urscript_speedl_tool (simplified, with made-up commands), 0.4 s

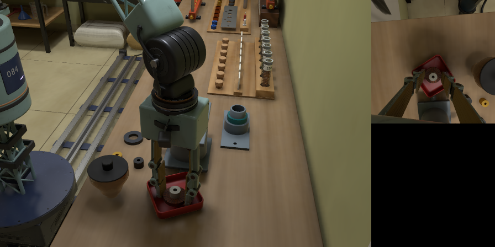R -17 607 602, 0 100 0, -93 0 36, 58. Camera 637, 1 57 82, 100 -1 0

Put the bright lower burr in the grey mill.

speedl(in_tool([0.000, 0.001, -0.027, 0.00, 0.00, 0.00]), a=5)
rq_move(163)
